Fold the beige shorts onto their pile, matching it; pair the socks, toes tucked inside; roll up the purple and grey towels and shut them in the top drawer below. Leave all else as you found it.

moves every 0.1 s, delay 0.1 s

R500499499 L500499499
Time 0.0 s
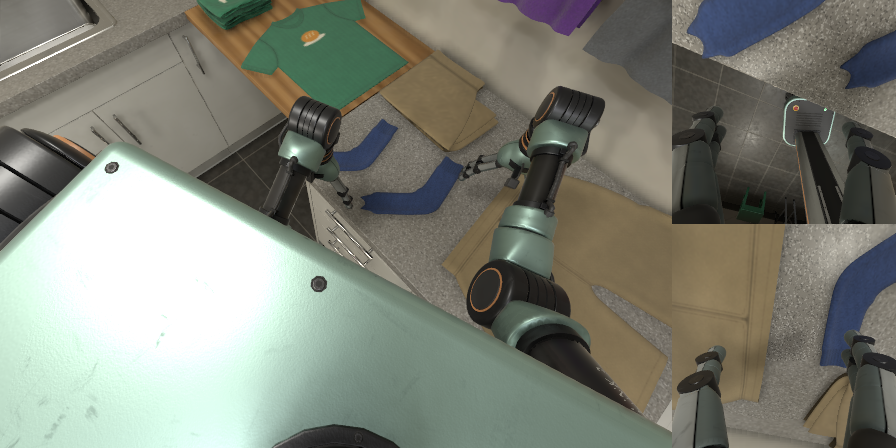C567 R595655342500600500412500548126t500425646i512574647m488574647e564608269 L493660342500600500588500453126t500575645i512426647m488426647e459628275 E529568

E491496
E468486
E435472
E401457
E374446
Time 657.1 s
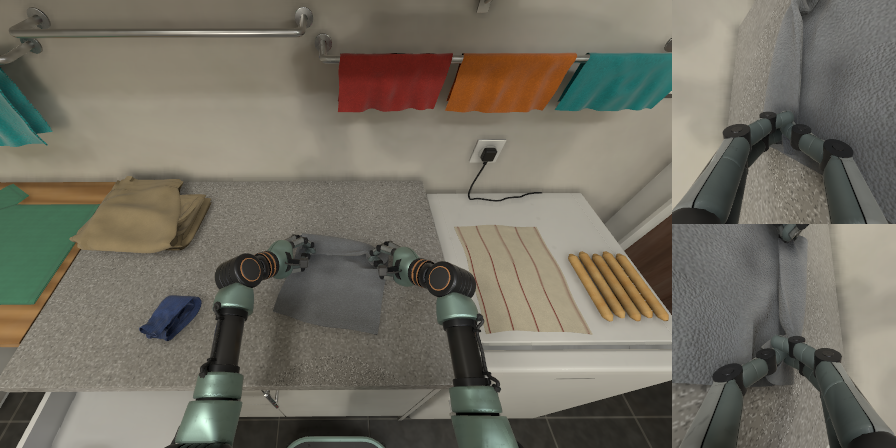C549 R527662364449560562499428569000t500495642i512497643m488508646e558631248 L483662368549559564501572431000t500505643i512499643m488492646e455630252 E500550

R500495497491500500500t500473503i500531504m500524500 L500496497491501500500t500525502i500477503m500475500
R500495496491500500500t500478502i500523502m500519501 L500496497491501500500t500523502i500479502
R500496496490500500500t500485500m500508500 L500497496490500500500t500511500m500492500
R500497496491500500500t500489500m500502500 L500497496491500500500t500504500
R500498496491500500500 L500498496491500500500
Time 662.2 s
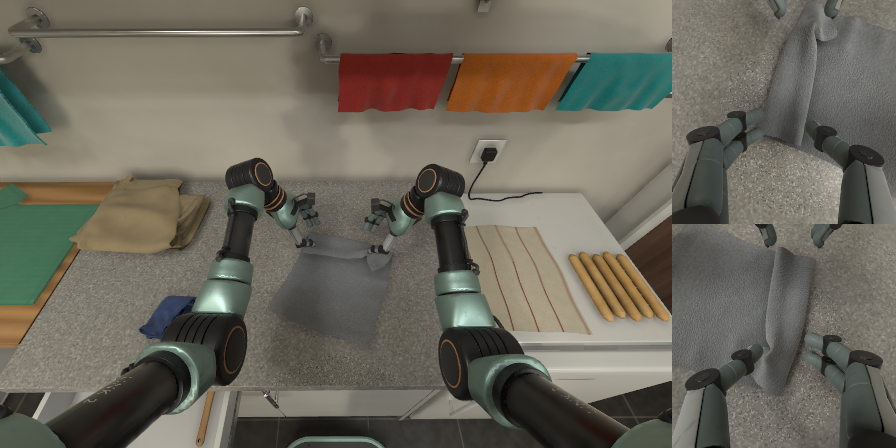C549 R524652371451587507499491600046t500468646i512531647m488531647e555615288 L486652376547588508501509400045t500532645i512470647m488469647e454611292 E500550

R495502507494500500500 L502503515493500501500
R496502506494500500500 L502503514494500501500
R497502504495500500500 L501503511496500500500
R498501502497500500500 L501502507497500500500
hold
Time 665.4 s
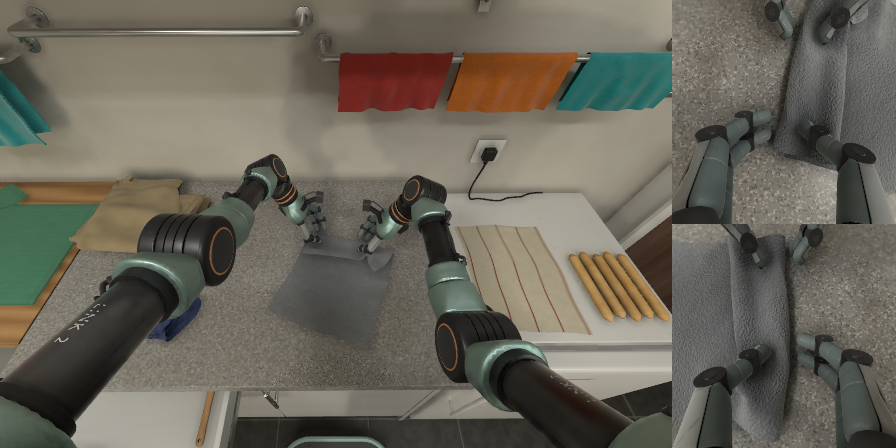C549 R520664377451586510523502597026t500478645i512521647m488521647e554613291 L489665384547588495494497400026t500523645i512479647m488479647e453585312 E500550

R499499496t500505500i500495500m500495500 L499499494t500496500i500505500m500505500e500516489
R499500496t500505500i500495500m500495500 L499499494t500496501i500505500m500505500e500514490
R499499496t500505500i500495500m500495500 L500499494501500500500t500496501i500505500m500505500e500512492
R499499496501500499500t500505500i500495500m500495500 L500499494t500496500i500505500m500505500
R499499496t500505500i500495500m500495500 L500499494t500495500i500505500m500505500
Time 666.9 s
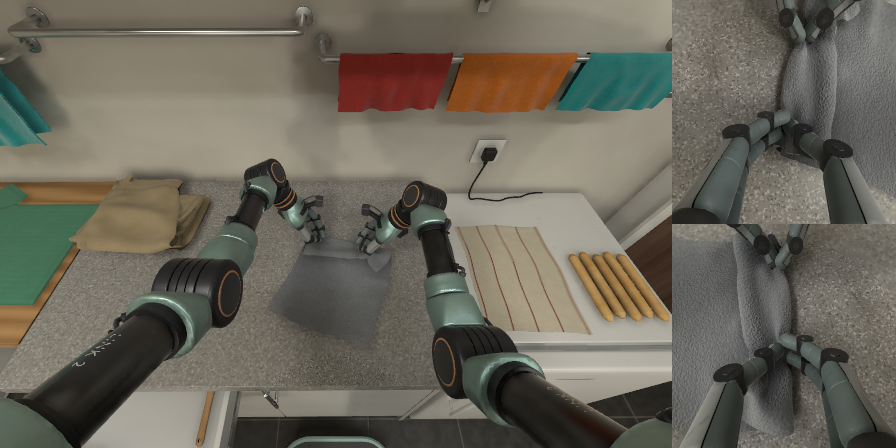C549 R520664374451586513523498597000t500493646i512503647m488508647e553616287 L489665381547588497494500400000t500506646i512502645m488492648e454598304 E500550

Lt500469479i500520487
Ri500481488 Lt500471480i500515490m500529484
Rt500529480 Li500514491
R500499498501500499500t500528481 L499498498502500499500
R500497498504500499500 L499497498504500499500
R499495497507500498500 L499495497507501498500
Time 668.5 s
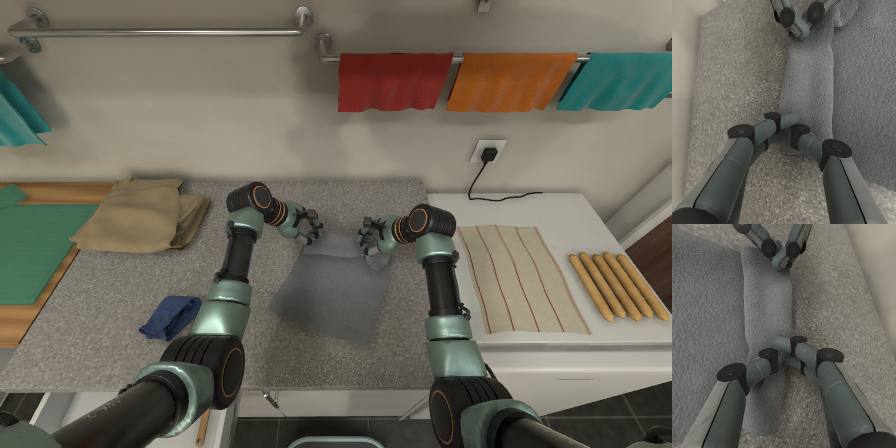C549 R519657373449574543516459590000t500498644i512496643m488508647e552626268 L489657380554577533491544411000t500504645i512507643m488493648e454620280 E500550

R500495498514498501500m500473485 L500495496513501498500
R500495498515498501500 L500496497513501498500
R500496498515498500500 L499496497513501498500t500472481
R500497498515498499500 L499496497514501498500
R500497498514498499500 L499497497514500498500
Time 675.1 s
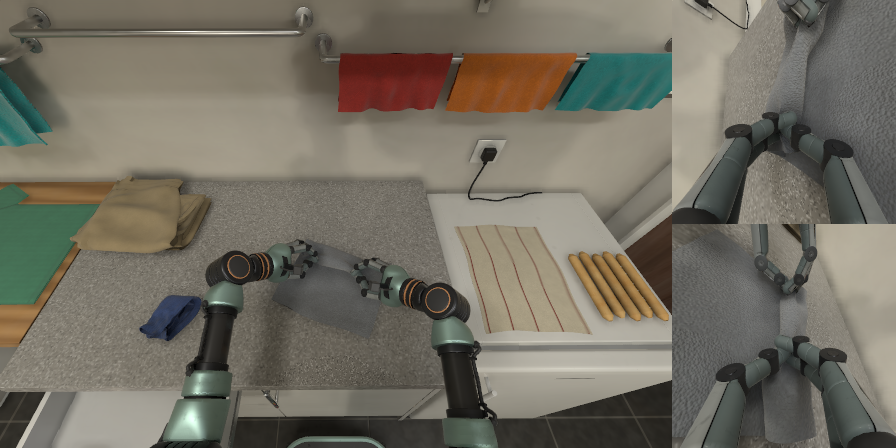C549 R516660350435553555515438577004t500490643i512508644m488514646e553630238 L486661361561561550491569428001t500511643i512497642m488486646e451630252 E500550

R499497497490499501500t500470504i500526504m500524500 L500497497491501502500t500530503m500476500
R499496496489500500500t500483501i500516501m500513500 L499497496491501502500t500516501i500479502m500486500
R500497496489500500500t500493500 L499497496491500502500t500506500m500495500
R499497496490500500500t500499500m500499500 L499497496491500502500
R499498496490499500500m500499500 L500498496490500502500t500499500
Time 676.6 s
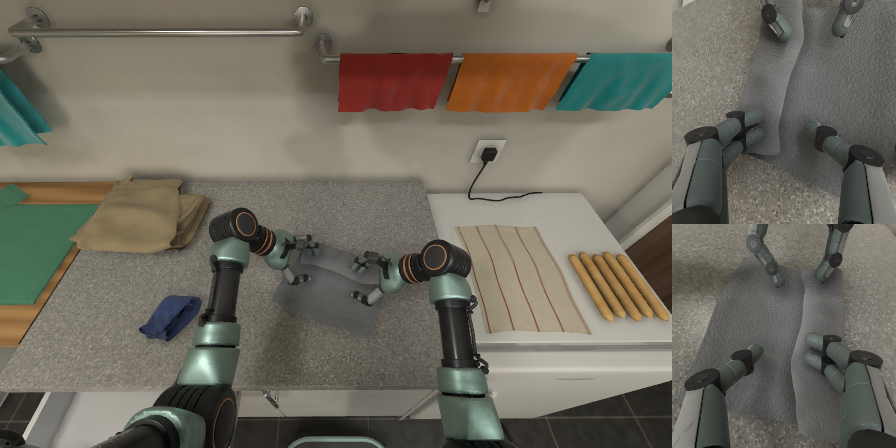C549 R514660344435574519516490598045t500468646i512531647m488530646e552629254 L485661356556582512485525404045t500532645i512469646m488469646e452625269 E500550

hold
hold
R500498498500500500500 L500499498500500501500
R500499499
L500499499500500500500
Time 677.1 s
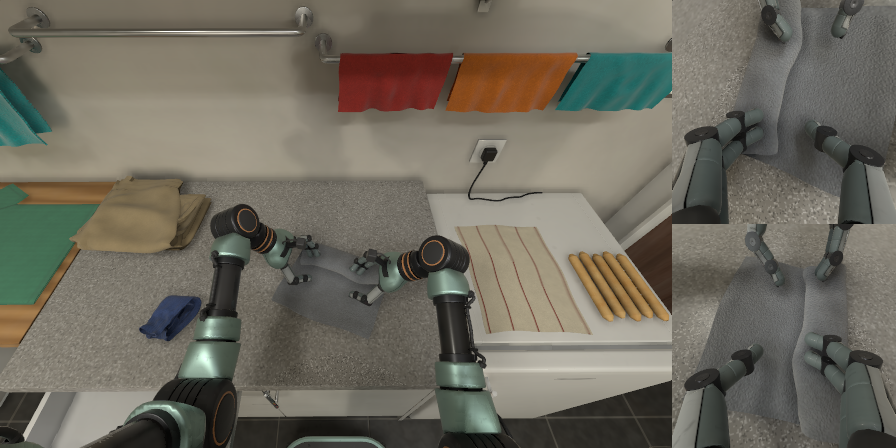C549 R514660344435574518516490598045t500468646i512531647m488530646e552629255 L485661356555582512484525404045t500532645i512469646m488469646e453625270 E500550

hold
L500499499
R500498499t500504500i500496500m500496500 L500498499t500496500i500504500m500504500
R500495499t500508498i500494499m500495499 L500495499i500503500m500503500
R500492499t500503500i500497500m500497500 L500492499t500486497i500510498m500511498
R500488499500499501500t500508498i500494499m500494499 L501488499t500496500i500503500m500503500
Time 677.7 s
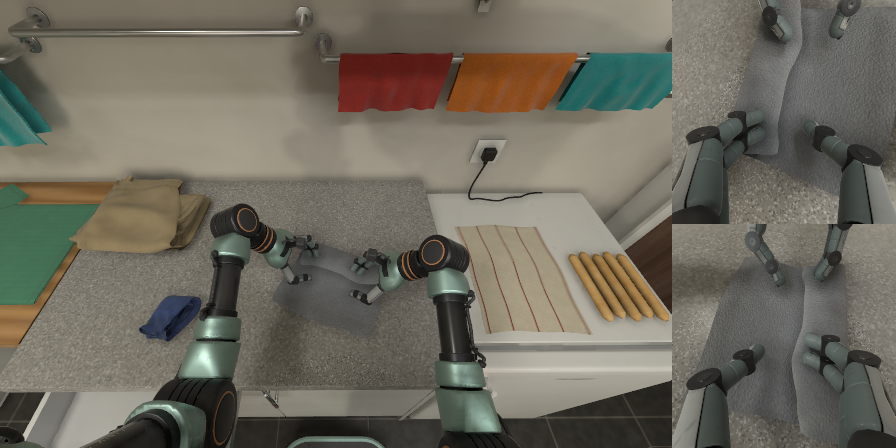C549 R514659344435574518516490598036t500474645i512526646m488527646e552629255 L485660356556582512484525404035t500526645i512474646m488473646e452625270 E500550

R501485499t500498501i500500501m500500501 L500485500499501501500t500502501i500499501m500500501
R504485500501498498500 L499484501497503503500i500497501m500497501
R507487500502498496500i500502500 L499485502496505505500
R507490500502498496500m500501500 L499488502496504504500
R506493500502499497500 L498491501497503503500
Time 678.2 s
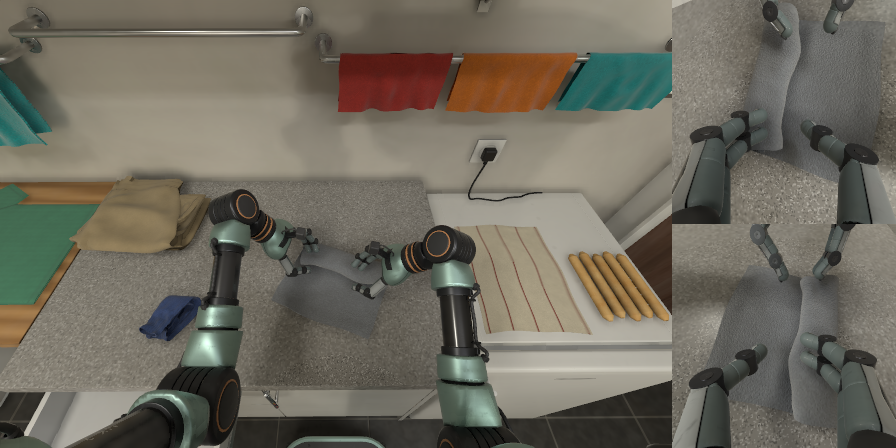C549 R516653345437576518513488598037t500472646i512526647m488526647e552629257 L485653357552585506479520404037t500527646i512474646m488474647e454622276 E500550

Ri500501500
hold
hold
hold
R500499499
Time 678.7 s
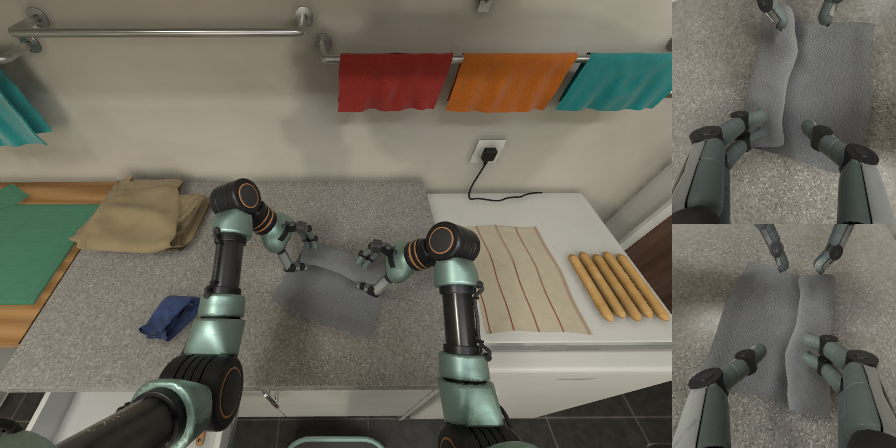C549 R517652345438577519513486598038t500472646i512527646m488527647e553629257 L484652357551586504477517404037t500528646i512473646m488474647e454621277 E500550

hold
B496500501
B484501504
B468502509
B454503512
B450503513
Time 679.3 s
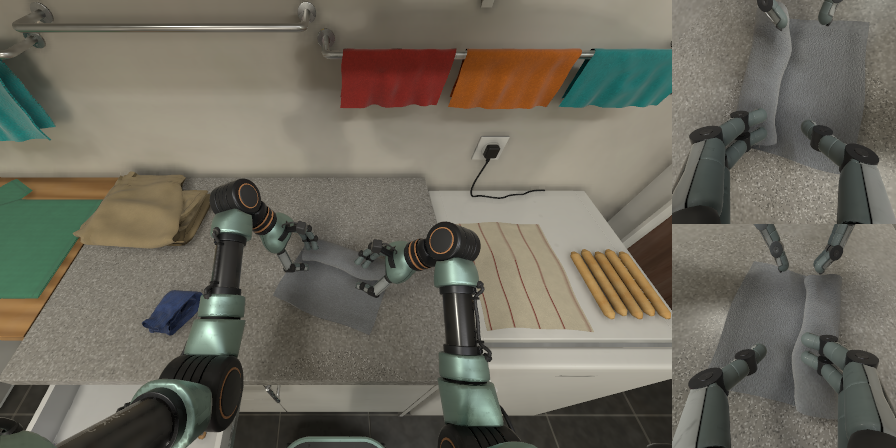C549 R517652343438577518512487598038t500472646i512527646m488527647e552629254 L484652355551586503477517404037t500528646i512473646m488473647e454621274 E500550

B455503512
B469502509
B486501504
hold
hold
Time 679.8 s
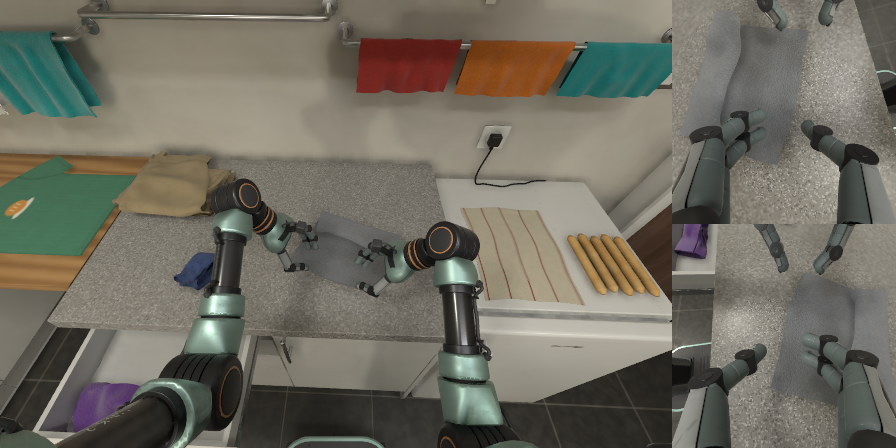C549 R518651346438576519513486598038t500472646i512527646m488527647e553629261 L484651358551586504477518404037t500528646i512473646m488473647e454621281 E500550

hold
hold
hold
hold
hold
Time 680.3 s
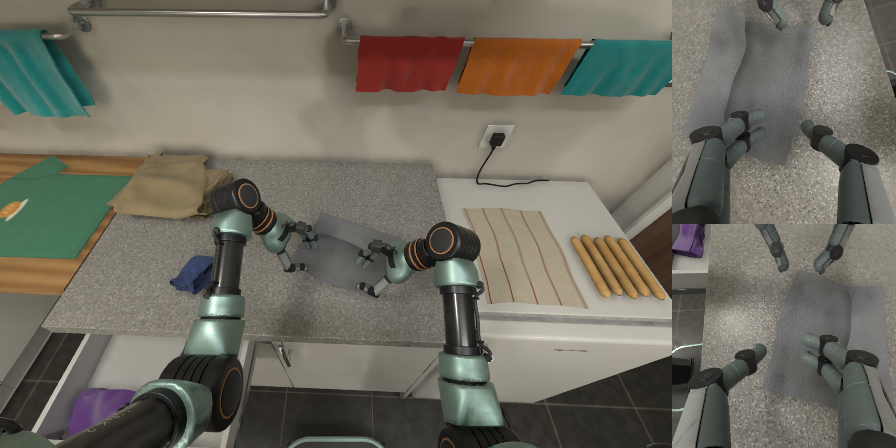C549 R517651345438576519513486598038t500472646i512527646m488527647e553629258 L484652357551586504477518404037t500528646i512473646m488473647e454621278 E500550

hold
hold
hold
R501500497500501499500 L499499499500502501500
R502502496499502498500 L498501502499504502500
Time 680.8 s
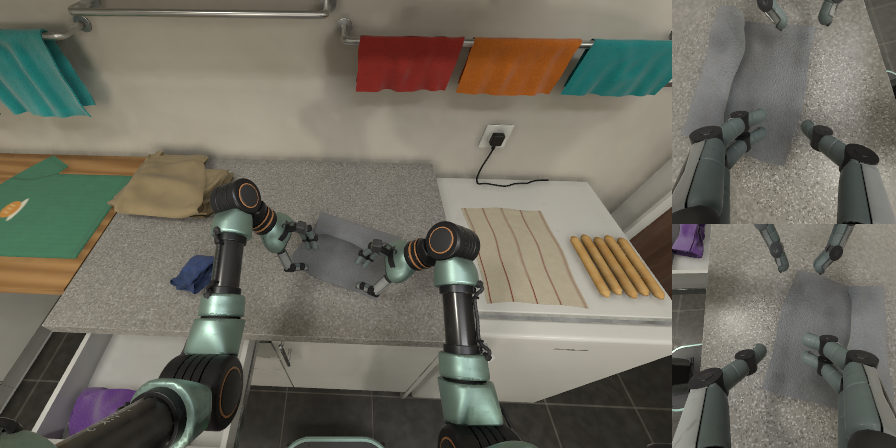C549 R518652345438577519513486598038t500472646i512527646m488527647e552629257 L484652357551586503477517404037t500528646i512473646m488473647e454621277 E500550

R503505496498503498500 L497504505498506504500
R504507497498504498500 L496506507498507505500
R503508498498504498500 L498507506498507505500
R502508497498503499500 L499507503498506504500
R501510497 L499510499499504503500
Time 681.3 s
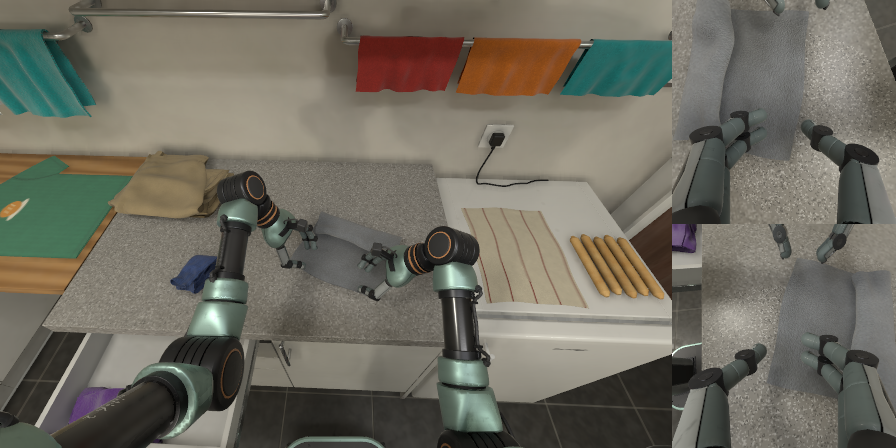C549 R519656343442579519518490598038t500472646i512527646m488527647e552629255 L483656360544590494464511407037t500528646i512473646m488473647e454617284 E500550

R501512497 L499511498
R500511497 L500511497
R500508498500500499500 L500507498
L500504498
hold
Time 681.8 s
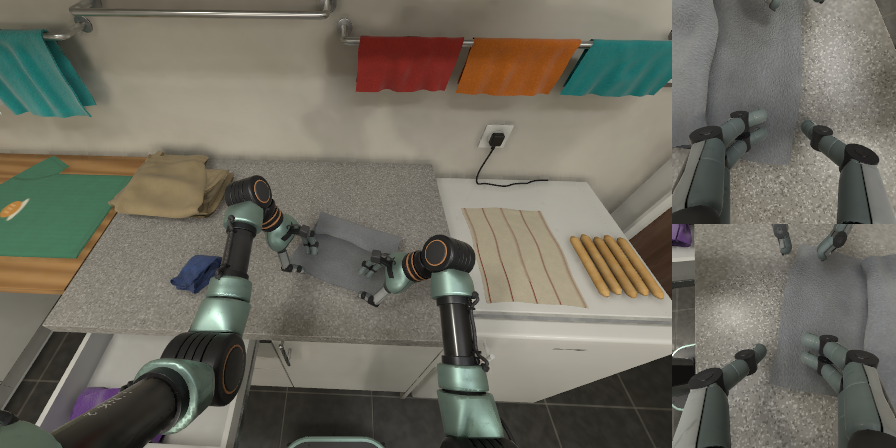C549 R519661343443580519519490598038t500472646i512527646m488527647e552630254 L483660359542590493463510408037t500528646i512473646m488473647e455617284 E500550

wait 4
L500498499
hold
hold
hold
R500501500 L500501499
R501503501501500499500 L501503500
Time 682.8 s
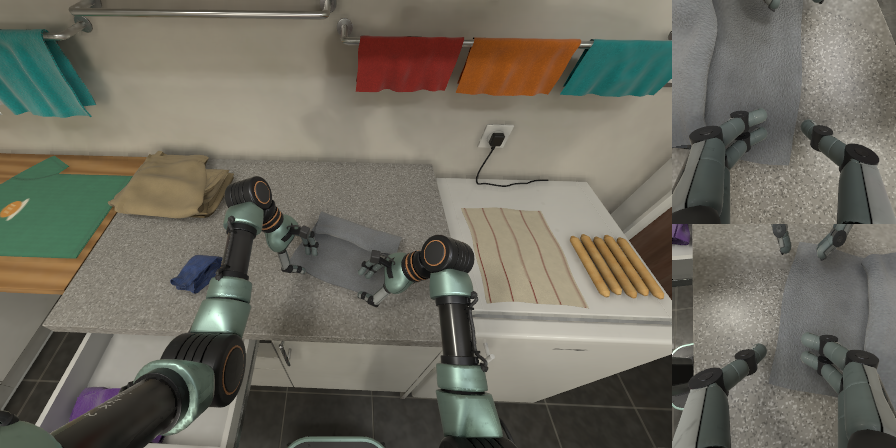C549 R519661343443580519519490598038t500472646i512527646m488527647e552629254 L483661359542590493463511408037t500528646i512473646m488473647e455617284 E500550

R502505502501499498500 L501505500
R502507502501498498500 L501506501
R501508501502499498500 L501508500
R501508500 L500508500
R500506499 L500507499
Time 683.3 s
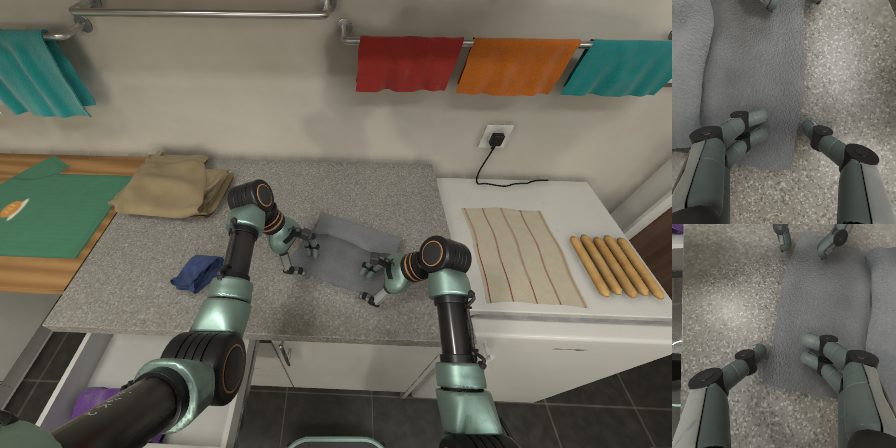C549 R520665344445581520517487598038t500472646i512527646m488527647e552629253 L483665360542590493463510408037t500528646i512473646m488473647e455617284 E500550

R500504498 L500504498
hold
R500502499 L500501499
hold
L500501499
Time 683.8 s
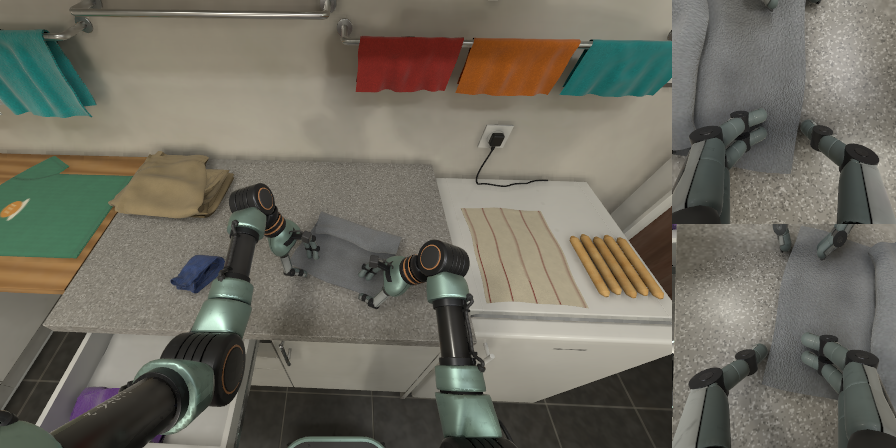C549 R520666345445581521517487598037t500473645i512527646m488527647e552630254 L483666360542590493463511408037t500528646i512473646m488473646e454617285 E500550

Rt500504500i500496500m500496500 Lt500496500i500504500m500504500
R500502500500500499500t500505500i500495500m500495500 L500501500t500495500i500505500m500505500
R501502502501500499500m500495500 L501501501501500499500t500495500
R501501502502500499500t500505500i500495500m500495500 L501501502t500495500i500505500m500505500
R501501502503500499500t500505500i500495500m500495500 L501501502502500499500t500495500i500505500m500504500
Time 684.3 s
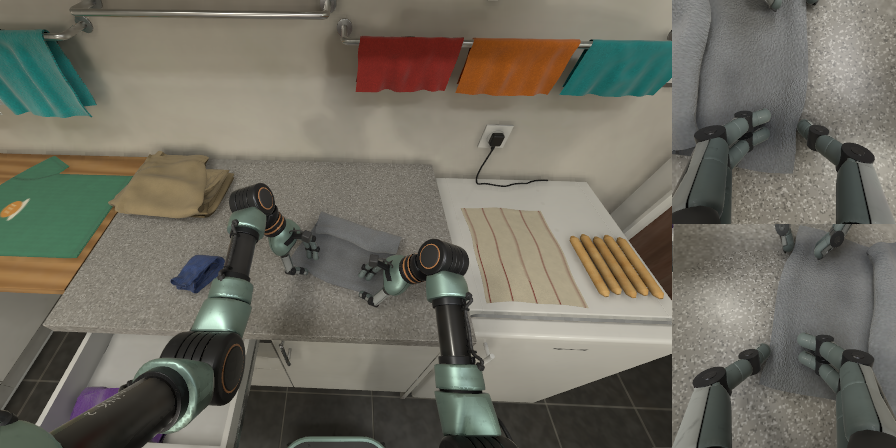C549 R520666346446581522517485597027t500477645i512522646m488522647e552630254 L483666361543590494463512408027t500522646i512479646m488478646e454617285 E500550

R500502502503500500500t500505500m500495500 L501501502t500495500i500505500m500504500
R501502502503500500500t500505500i500495500m500495500 L501501501502500499500t500495500i500505500m500504500
R501501502503500500500t500504500i500495500m500495500 L501501502503500499500t500495500i500505500m500504500
R501501502504500499500t500504500m500495500 L501501502503500499500t500495500i500505500m500504501
R501501502504500499500t500504500i500495500m500496500 L501501502504500499500t500495500i500505500m500503501
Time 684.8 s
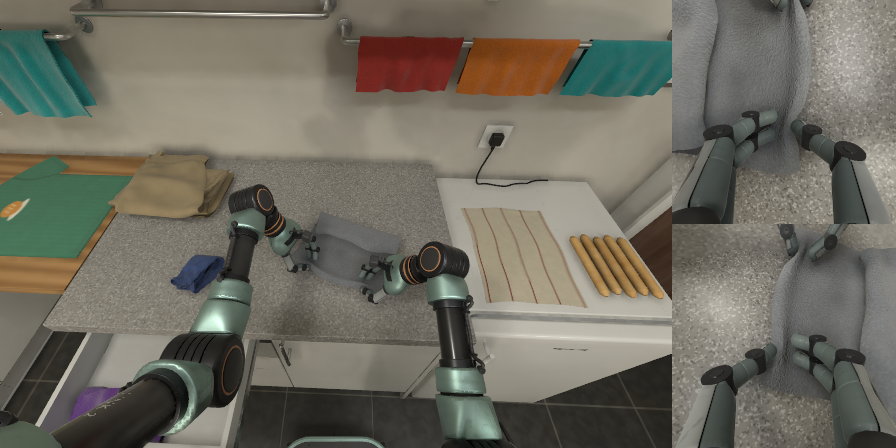C549 R521666347446580527517478596012t500485645i512514646m488515646e552630253 L484666363545589499463517409011t500514645i512487647m488485646e454618284 E500550

R500501502503500500500t500504500i500495500m500496500 L501500501504500498500t500495500i500505500m500503501
R501501502t500504500i500495500m500496500 L501500501504500498500t500495500i500505500m500504500
R501500502t500504500i500495500m500496501 L501501502504500498500t500495500i500505500m500504500
R501500501500500499500t500504500i500495500m500497501 Lt500495500i500505500m500504501
Rt500505500i500495500m500496501 Lt500494499i500506499m500504500
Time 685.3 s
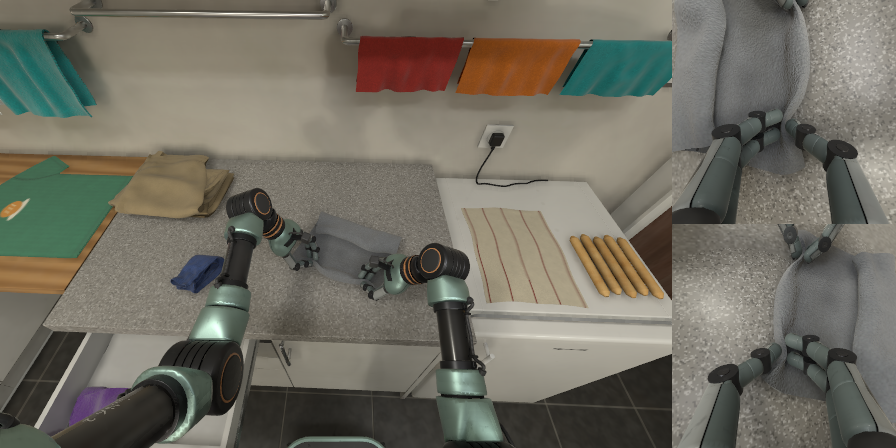C549 R521666349446579529516476596003t500489646i512509647m488510646e552630253 L484666364547588504464524410003t500510646i512491648m488489647e454619282 E500550

R500501500t500506500i500494500m500495500 L501501499t500499499i500507499m500505500
Rt500507500i500494500m500494500 L501501499500500500500i500508499m500507500
Rt500502499i500493499m500499500 Li500508499m500502500
Rt500516492i500488494m500489495 Lt500485494i500511495m500509496
Rt500528484i500479488m500480490 Lt500472486i500518489m500518490
Rt500535477i500473484m500473486 Lt500465478i500525484m500525486
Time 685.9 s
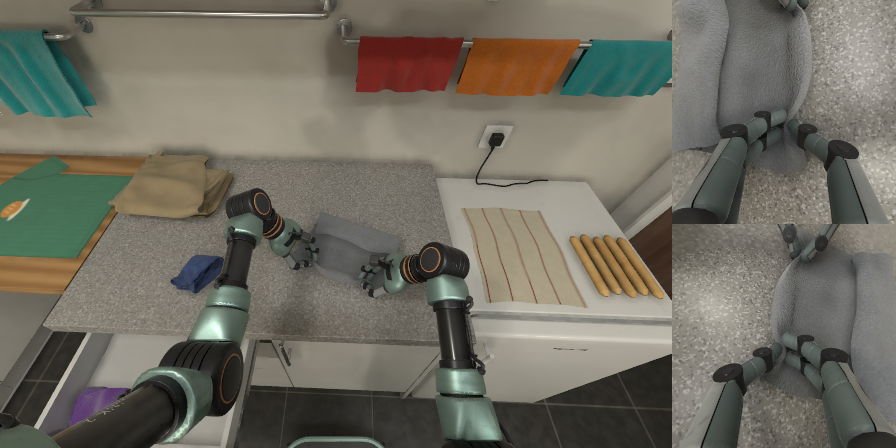C549 R521665349447579529516476596000t500490647i512505648m488508647e552630253 L485666364547588505464525410001t500511647i512494648m488491647e454619282 E500550

hold
Rt500530479i500483489
Rt500529480i500488492
hold
R500501499 L500500499
R500498499 L500498499
R501495500498500500500 L500494499498499500500
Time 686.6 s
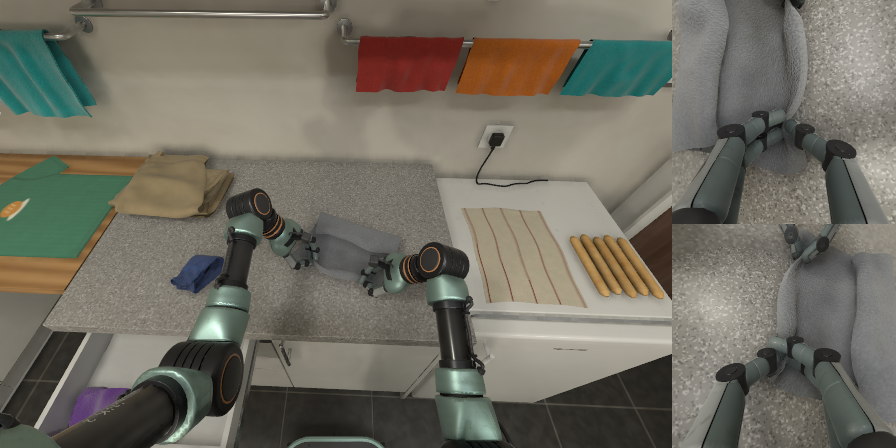C549 R521665349447579529516476596000t500495645i512492642m488507647e552630253 L485665364547588505464524410000t500509646i512493648m488492646e454619282 E500550

R501491501 L500490500
R501488502498501500500 L501487502498499500500
R501486503497501499500 L501486503497499500500
R501486504496500499500 L501486504496499500500
R501487505496500500500 L501487504496499500500
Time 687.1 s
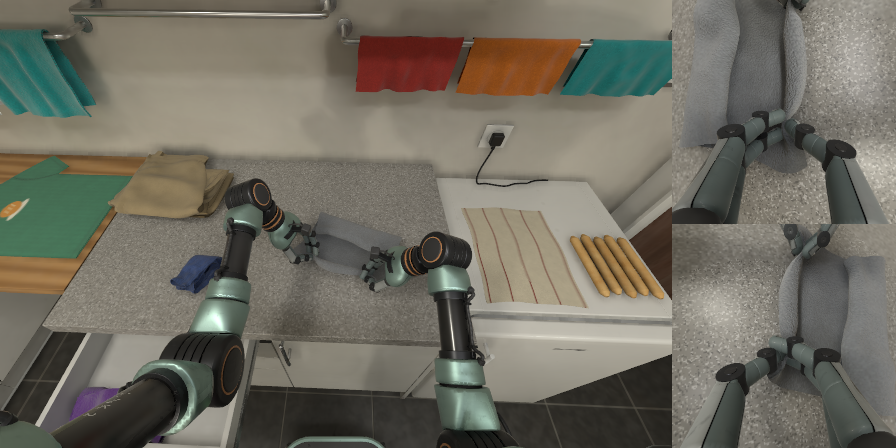C549 R521660350448581526517480597000t500495645i512492642m488507647e552629257 L485660365547588501465520408000t500509646i512493648m488493646e454617285 E500550

R502488506496500501500 L501487506496498501500
R502488506496500501500 L501487506496498501500
R502488506496500501500 L501488506496499501500
R502489507496500500500 L501489507496499500500
R502489509496500500500 L501490508495498500500
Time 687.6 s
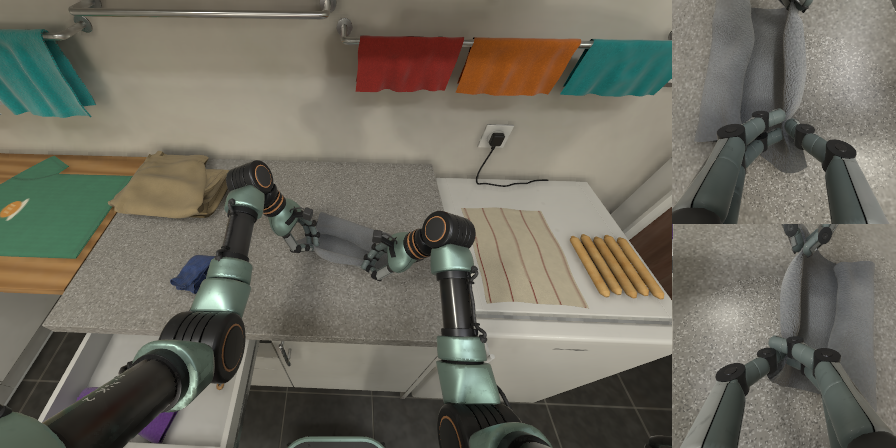C549 R522654354447582520517488598000t500495645i512492642m488507647e554627265 L485654369546589496468512406000t500509646i512493648m488493646e454611292 E500550

R502490510495500500500 L501490509495498500500
R502492509495500500500 L501491509496498501500
R501494506497500500500 L501494507497498501500
R501495504498500500500 L501495504
hold
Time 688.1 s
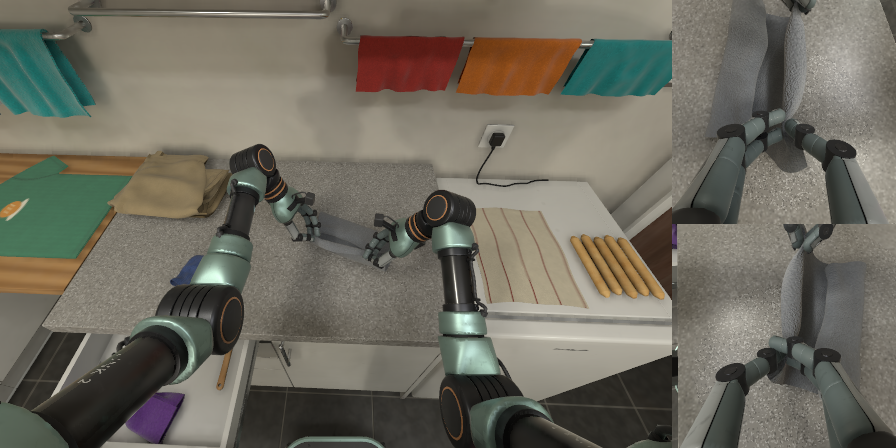C549 R523651358447584513517495598000t500495645i512492642m488507647e555624273 L486650373546588491471506405000t500509646i512493648m488493646e454605298 E500550

L500498499
hold
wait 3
R500500499
hold
hold
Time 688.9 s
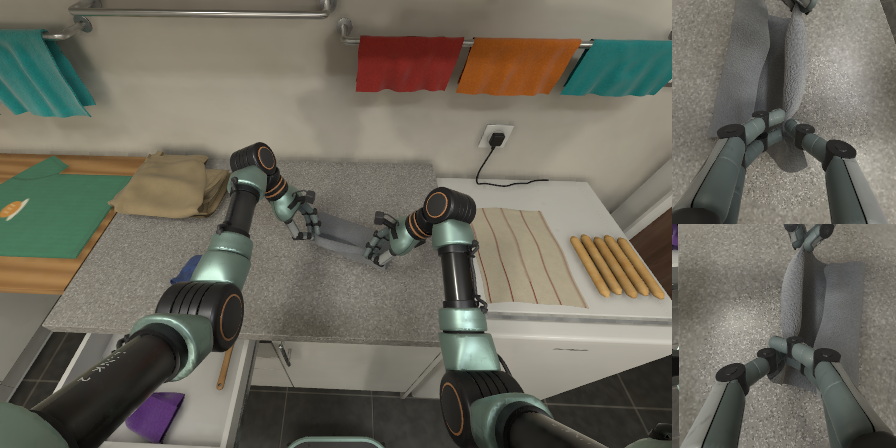C549 R523651358447584513517495598000t500495645i512492642m488507647e555624273 L486650373546588491471506405000t500509646i512493648m488493646e454605298 E500550

hold
B505498498
B517495494
L500500500499500500500 B532490489
B541487487
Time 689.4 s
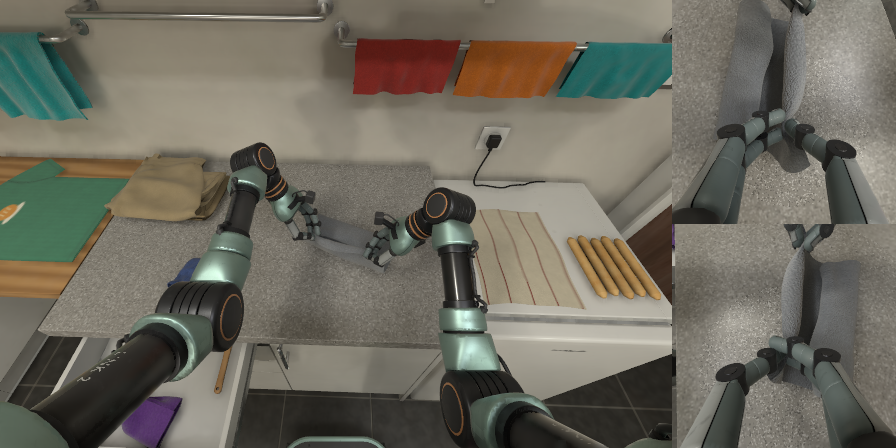C549 R524650360447584514517494598000t500495645i512492642m488507647e556624277 L486650375546588492471506405000t500509646i512493648m488493646e455605302 E500550

B542487486
B533490489
B519494493
hold
hold
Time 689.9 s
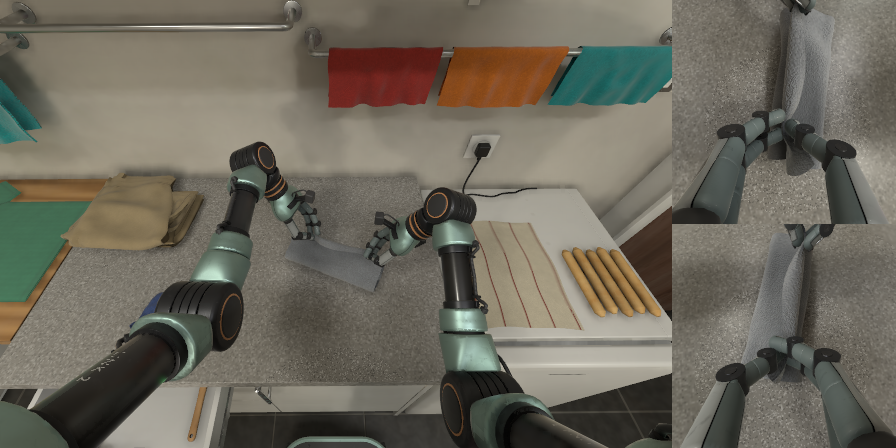C550 R523651356447584513517495598000t500495645i512492642m488507647e554624269 L486651371546588490471504404000t500509646i512493648m488493646e453605295 E500550

hold
hold
hold
hold
hold
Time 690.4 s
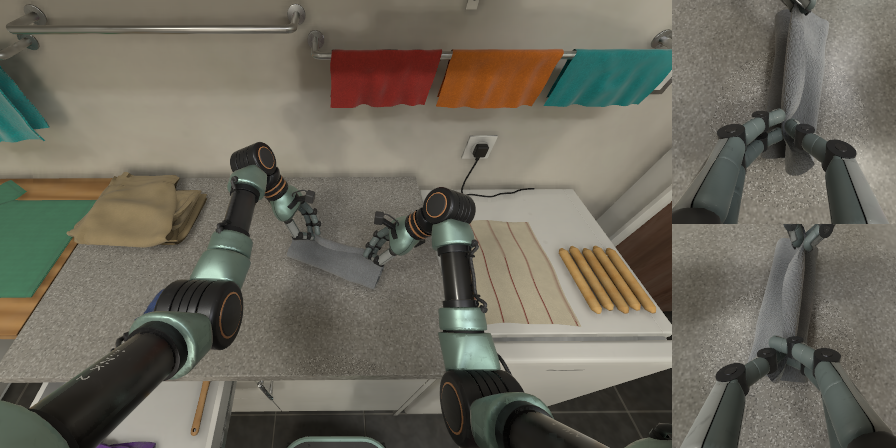C549 R523651358447584513517495598000t500495645i512492642m488507647e555624273 L486651373546588490471505405000t500509646i512493648m488493646e453604298 E500550

hold
hold
hold
hold
hold
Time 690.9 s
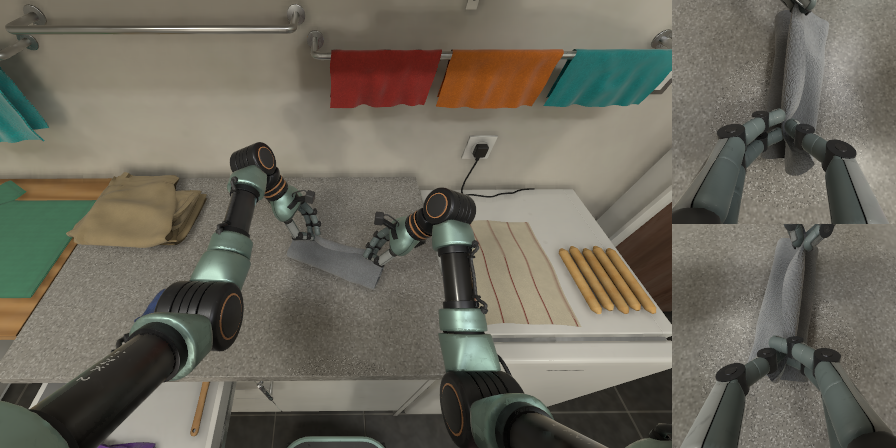C549 R523651358447584514517495598000t500495645i512492642m488507647e555624274 L486650373546588491471505405000t500509646i512493648m488493646e454604299 E500550

hold
hold
R499499500 L499499499
R499500504500501499500 L499500502500499499500
R499500508500501498500 L499501506500498498500
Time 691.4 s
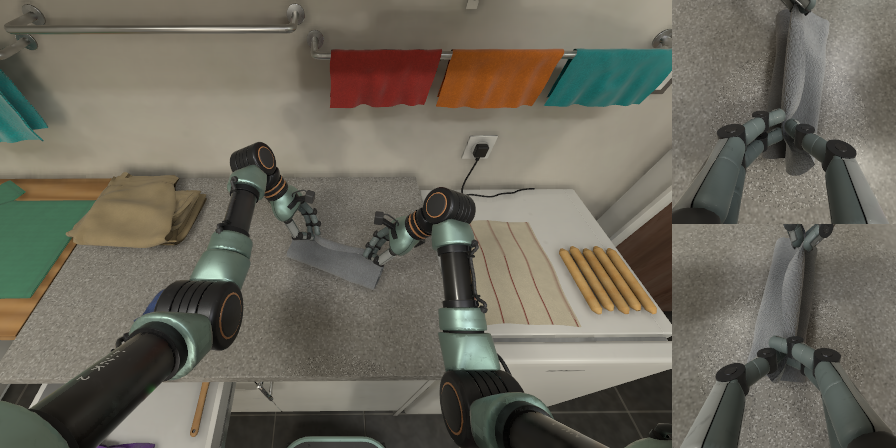C549 R523651359447584514517495598000t500495645i512492642m488507647e555624274 L486651374546588491471505404000t500509646i512493648m488493646e453604300 E500550

R498501510500501498500 L499502508501498498500
R498502510500501497500 L499502508501498498500
R499503509499502497500 L500503507501498498500
R500503509500502498500 L500503507501498499500
R501504508500502498500 L500505507501499499500
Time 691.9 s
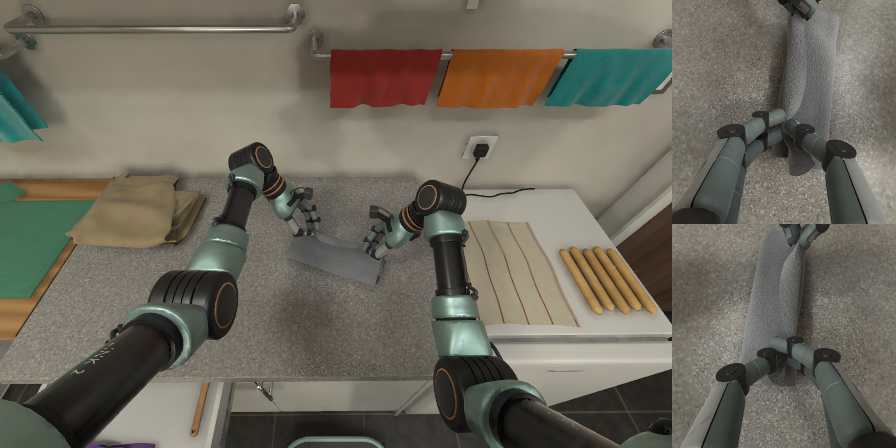C549 R523653365451586514520495598000t500495645i512492642m488507647e553621278 L486653379550587494475507403000t500509646i512493648m488493646e452601302 E500550

R502505507500502498500 L501506507501499499500
R503506507500502499500 L502506507
R503506505500502499500 L502505504501500500500
R502504502 L502503502
L501501499501500500500
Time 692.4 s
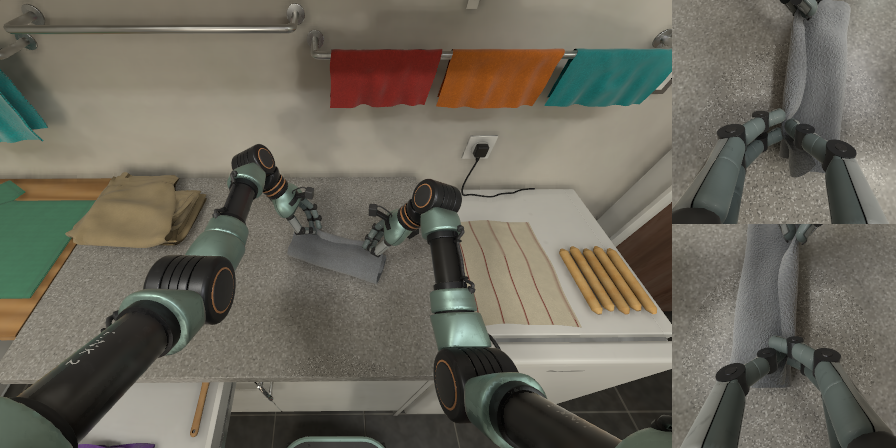C549 R524656368454587515522495597000t500495645i512492642m488507647e553620280 L486656382550586494475508403000t500509646i512493648m488493646e451597305 E500550

hold
R500499499500501500500
R500499499
hold
Rm500474486 Lt500468480i500526485m500522488
R501501500502500500500t500518488i500498498m500484492 L501500500t500478486i500516490m500513492
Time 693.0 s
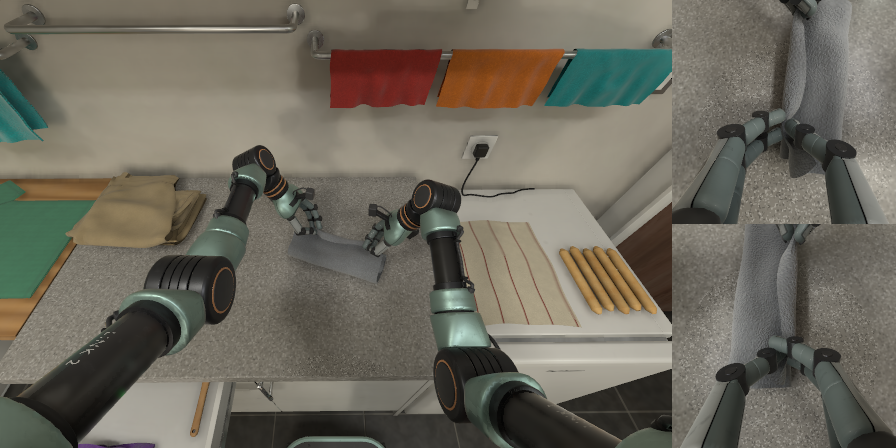C549 R524656368454587516523495597000t500495645i512492642m488507647e553620280 L487656382550586495475509403000t500509646i512493648m488493646e451597305 E500550

R501502501504501501500t500496497i500517503m500503498 L501502501501500500500t500499496i500497497m500496498
R501503501504501501500t500481500i500528504m500516500 L501503501503500499500t500515499i500484499m500484500
R501503502503501500500t500478501i500526505m500518501 L501502501504500499500t500518500i500482500m500482501
R501502502503500499500t500478502i500522505m500517501 L500501501504500499500t500517501i500484500
R501500503503500499500t500491501i500512502m500507500 L501499502504500499500t500507501i500493500m500494501
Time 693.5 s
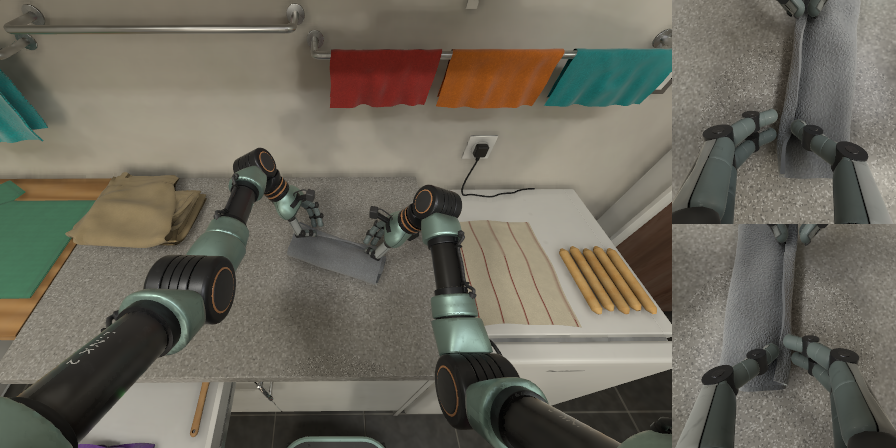C549 R524658369454586521524490596024t500478645i512516646m488522647e554621278 L487658383551586499476513404028t500523645i512479646m488478646e451598305 E500550

R501499504503500499500t500498501m500501500 L501499503504500499500i500498500
R502499507t500501500 L503498506504500499500t500499500
R503499508502500500500i500502500 L503499507504500499500
R504499508503500500500t500501500 L503498507504500499500
R503499508503500499500 L503499507504500499500
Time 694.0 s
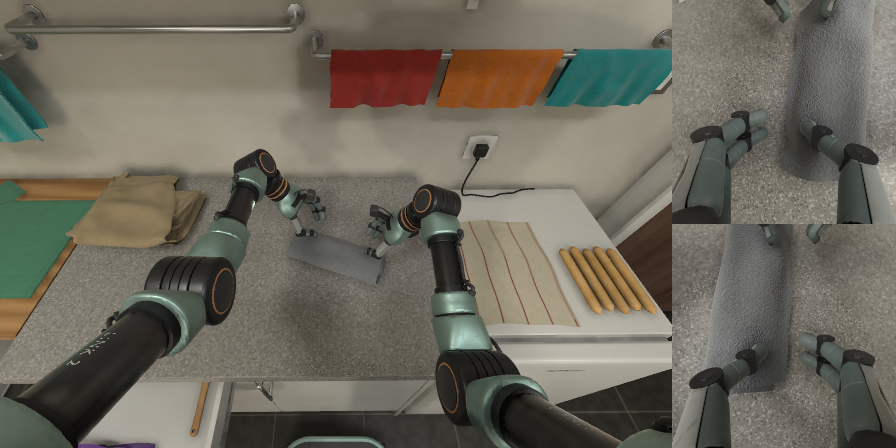C549 R526658373454586525524485596035t500473645i512525647m488525647e555621280 L488658387553585505476520405035t500527645i512474646m488475647e451597305 E500550

R503499507503500499500 L503497507504500499500
R502499506 L502498505504500499500
R502500505502500500500 L501499504504500499500
R502500505503500499500 L502500503504500499500
R502501504503500499500 L502500504504499499500
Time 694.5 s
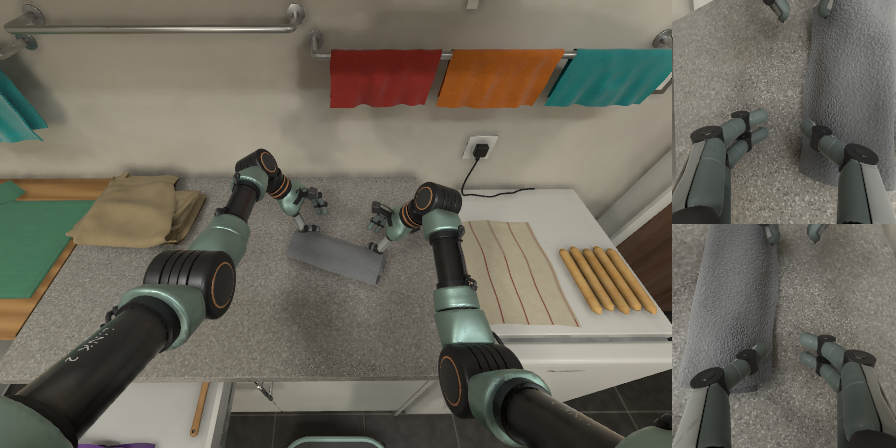C549 R527658377455585528524481595034t500474646i512525647m488525647e556620281 L489658391554584510476527407035t500526645i512474646m488475647e451595306 E500550

R502500505 L502500503504500499500
R502500505502501500500 L502500503504500499500
R503500505503501499500 L502500504505500499500
R502501504503500499500 L502500503504500499500
R502501504503500499500 L501499503504500499500
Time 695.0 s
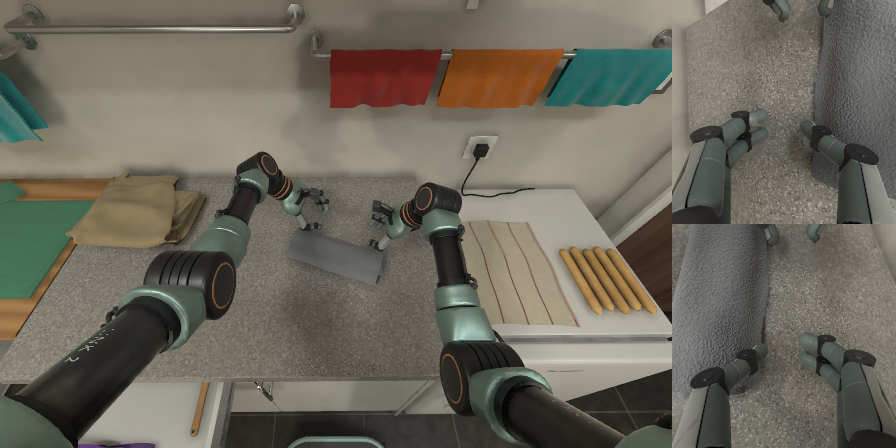C549 R528659380457584532524477594034t500474646i512525647m488525647e556619282 L490659394555582516477534409035t500526645i512474646m488475647e452596306 E500550

R502501504 L502499504504500499500
R502500504502500499500 L502500503504500499500
R502500504503500500500 L502500503504500499500
R501499502502500500500
R501499500
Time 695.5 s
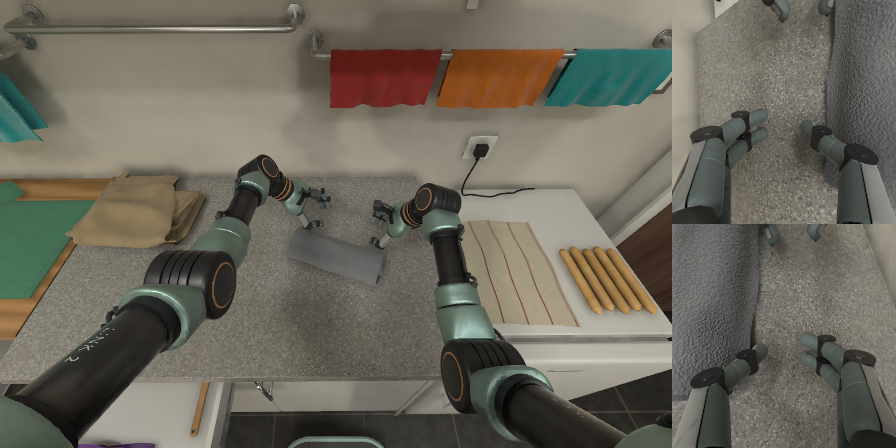C549 R529660383457583535524473593034t500474646i512525647m488525647e557619282 L492659397557579521477540411035t500526645i512474646m488475647e452595306 E500550

hold
hold
hold
R499496499 L500495498
R499493500 L500492499
R500489500 L500488499
